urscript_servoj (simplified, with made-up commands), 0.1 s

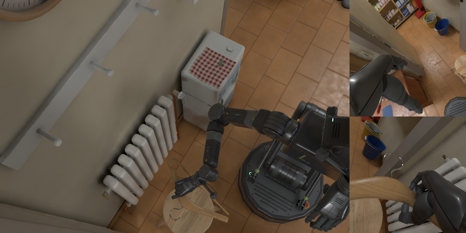R joints 3 51 -6 113 3 -67 58, 471 -462 703, 19 -22 -96, 83 -48 27, 21, tips 17 23 107, 17 72 107, 6 45 63, -11 42 56, -22 42 51. L joints 169 -9 -103 28 126 -115 41, 359 -27 1393, -9 0 -100, -100 0 9, 96, tips 15 12 123, 21 -106 124, 4 -106 125, -13 -107 122, -28 -104 102. Torso joints 192. Camera 661 -285 2447, -28 -22 -93, -52 85 -5
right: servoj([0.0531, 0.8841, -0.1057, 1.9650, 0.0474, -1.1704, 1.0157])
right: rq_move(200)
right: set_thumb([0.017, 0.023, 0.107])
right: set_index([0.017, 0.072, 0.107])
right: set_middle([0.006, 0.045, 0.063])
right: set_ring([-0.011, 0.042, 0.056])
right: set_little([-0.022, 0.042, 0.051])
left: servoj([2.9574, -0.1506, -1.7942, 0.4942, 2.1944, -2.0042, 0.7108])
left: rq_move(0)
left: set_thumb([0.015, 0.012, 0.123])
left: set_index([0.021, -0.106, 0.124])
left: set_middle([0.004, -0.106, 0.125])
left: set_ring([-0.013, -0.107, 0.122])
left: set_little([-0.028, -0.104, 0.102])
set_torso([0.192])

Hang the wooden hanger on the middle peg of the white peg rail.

right: servoj([0.0335, 0.8965, -0.0361, 2.1145, -0.0525, -1.3315, 1.0553])
right: rq_move(240)
right: set_thumb([0.018, 0.039, 0.100])
right: set_index([0.020, 0.056, 0.101])
right: set_ring([-0.011, 0.043, 0.055])
right: set_little([-0.021, 0.041, 0.052])
left: servoj([2.9579, -0.1502, -1.7941, 0.4956, 2.1944, -2.0036, 0.7117])
